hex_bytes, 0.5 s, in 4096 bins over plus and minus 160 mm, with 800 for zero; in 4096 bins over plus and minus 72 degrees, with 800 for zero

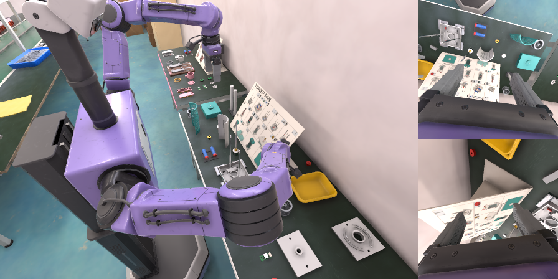R 235 630 551, 30 70 65, -55 68 -48, 94. L -12 390 807, 0 100 0, -33 0 94, 94. Base. Camera 812, -5 69 72, 100 7 0

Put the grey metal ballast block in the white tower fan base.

961B707A060D8FCBF8000800800800800800800000800800800
